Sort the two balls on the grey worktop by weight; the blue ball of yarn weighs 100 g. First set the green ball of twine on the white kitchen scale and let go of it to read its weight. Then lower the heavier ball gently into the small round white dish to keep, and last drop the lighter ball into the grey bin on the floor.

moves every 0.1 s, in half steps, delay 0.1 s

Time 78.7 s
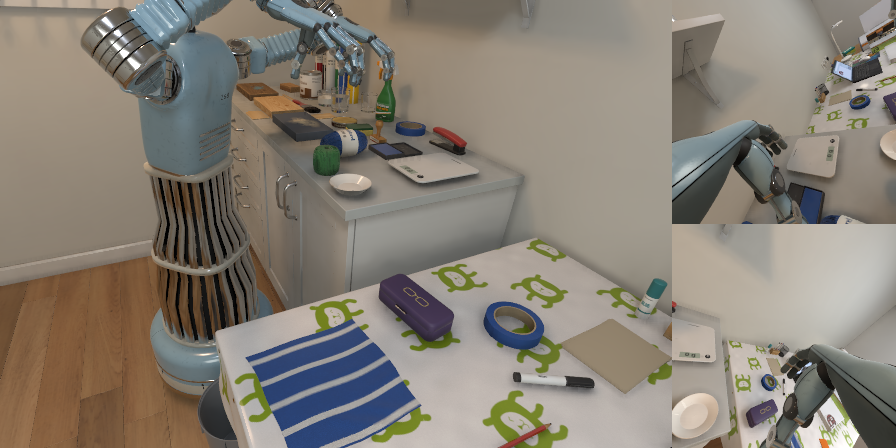C530 R501535460500600500594500467108t516523626i525655627m507655627r489656622l472656603e422522418 L526546541500600500406500533108t516477626i525345627m507345627r489344622l472344603e491532624

hold
R501506506500496502500
R509526525499482506500
R521560556495458511500
R525594590494434513500e528542501
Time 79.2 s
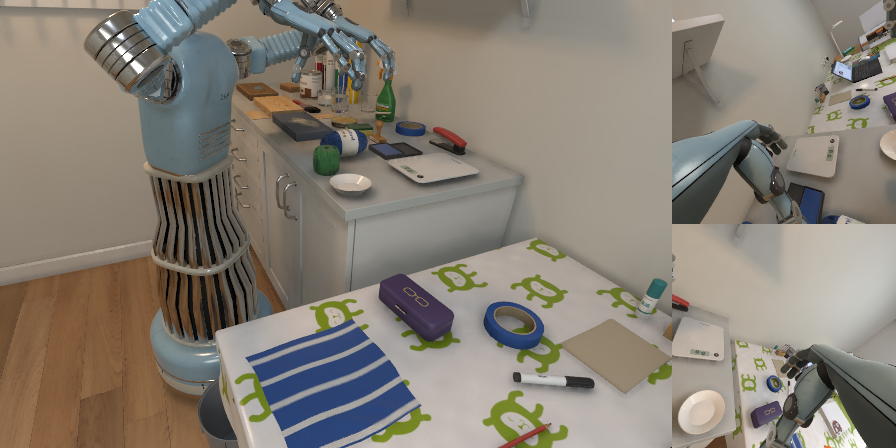C530 R503541466496600498598504482108t516523626i525655627m507655627r489656622l472656603e425525418 L526546541500600500406500533108t516477626i525345627m507345627r489344622l472344603e491532624

R519614619497416512500e533556504
R505618636505406507500e532566502 L498498500
R489608638512408501500e529574503
R477590626517422494500e523570505
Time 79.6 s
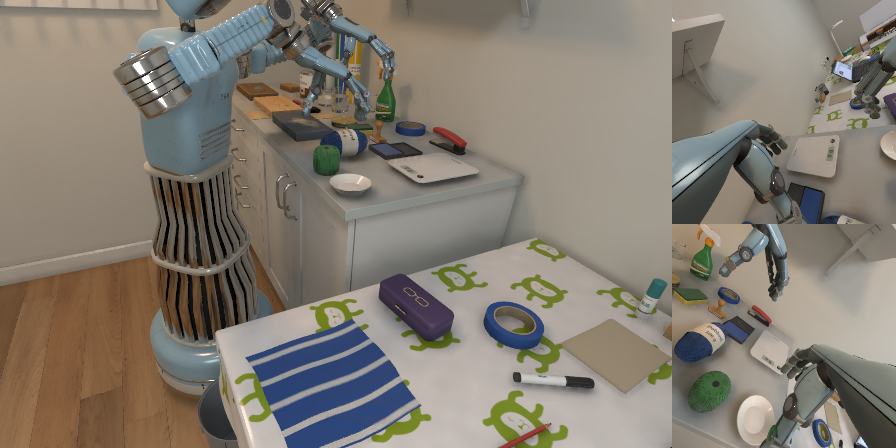C530 R505566493492600495588510546108t516523626i525655627m507655627r489656622l472656603e433538419 L526546541500600500406500533108t516477626i525345627m506345627r489344622l472344603e491532624

R476562600519440490500e512560503
R480536567517462490500e506542503
R488516532509482495500
R495504509
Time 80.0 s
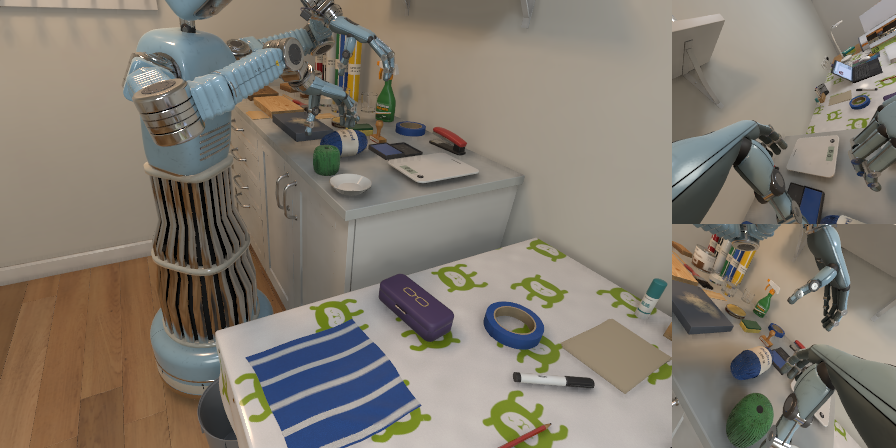C530 R502575509498600503570499572108t516523626i525655627m507655627r489656622l472656603e435547420 L526546541500600500406500533108t516477626i525345627m507345627r489344622l472344603e491532623

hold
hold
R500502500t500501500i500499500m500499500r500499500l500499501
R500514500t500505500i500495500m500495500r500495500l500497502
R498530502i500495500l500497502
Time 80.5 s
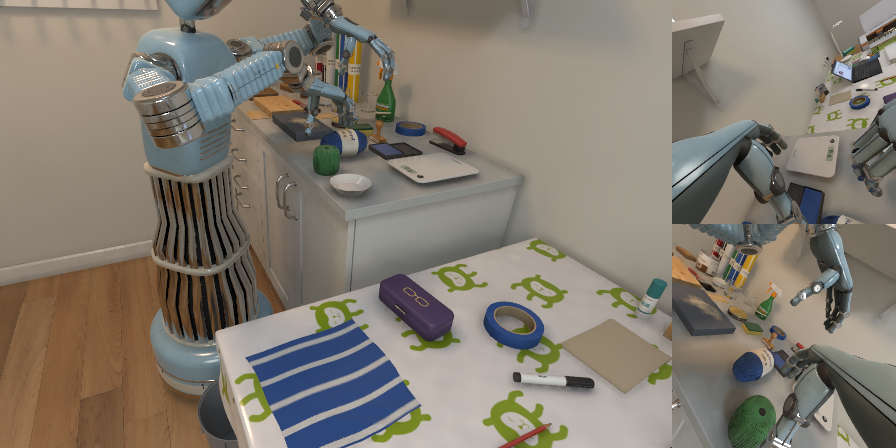C530 R502576509499600504570498572108t516524626i525654627m507654627r489655622l472655604e435548420 L526546541500600500406500533108t516477626i525345627m506345627r489344622l472344603e491532623

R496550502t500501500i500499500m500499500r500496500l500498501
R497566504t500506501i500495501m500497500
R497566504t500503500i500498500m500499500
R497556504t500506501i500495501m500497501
